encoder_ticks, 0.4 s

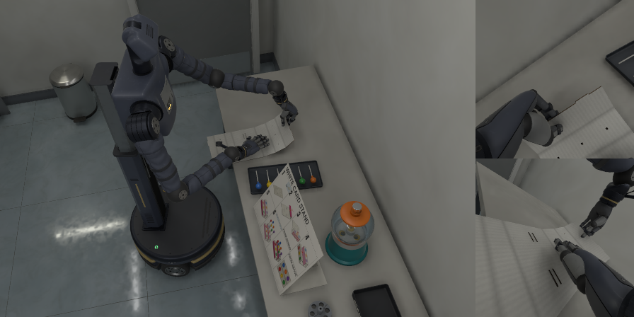R joints 13 15 -50 90 27 -35 -10, 449 62 748, 17 22 -96, 58 77 27, 30, tips 56 103 74, 27 144 96, 4 153 102, -18 145 98, -40 123 85. L joints 38 18 -31 73 25 -80 39, 617 185 830, -26 -17 -95, -93 -22 30, 0, tips 15 -35 124, 21 -50 126, 5 -50 123, -13 -48 122, -28 -54 109. Torso joints 752. Base. Camera 539 -1342 2453, -7 63 -78, 100 4 -6
2196,2215,1481,3070,2352,1651,1939,30,56,103,74,27,144,96,4,153,102,-18,145,98,-40,123,85,2478,2255,1693,2879,2328,1135,2487,0,15,-35,124,21,-50,126,5,-50,123,-13,-48,122,-28,-54,109,752,0,0,2048

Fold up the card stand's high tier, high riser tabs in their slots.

2207,2200,1450,2958,2387,1747,1902,30,56,104,75,27,143,97,4,153,101,-17,144,97,-40,122,86,2394,2289,1682,3021,2236,1189,2557,0,18,-60,113,20,-38,120,5,-49,122,-12,-43,120,-27,-53,110,752,0,0,2048
